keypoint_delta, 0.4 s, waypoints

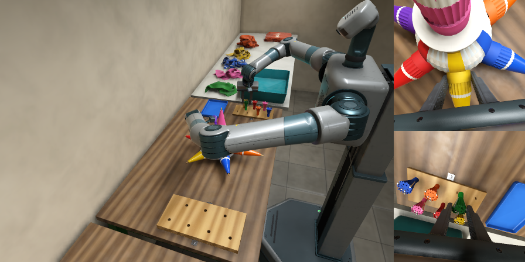R 288 816 1429, 7 94 32, -98 1 18, 37. L 7 864 980, 21 97 15, 59 0 -81, 55. Base. Camera 930, -3 59 81, 100 5 0

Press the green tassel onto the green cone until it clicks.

R448519547467500346476499344 L548500458496499553459499490 B500500500
